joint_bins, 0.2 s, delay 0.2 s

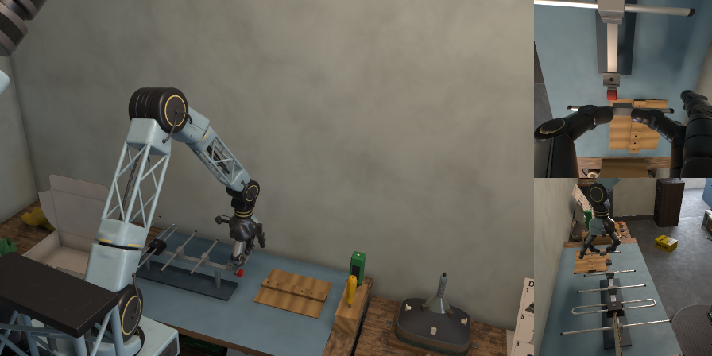R joints -12 36 -18 111 18 34 -25, 685 -28 936, 4 0 -100, 99 11 4, 26, tips 0 -27 158, 30 102 173, 0 22 161, -30 97 175. Torso joints 539. Camera -643 -759 2048, 79 39 -47, 45 -89 2

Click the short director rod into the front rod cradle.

126 127 128 131 128 127 130 19 128 128 128 128 127 129 128 128 128 128 128 128 128
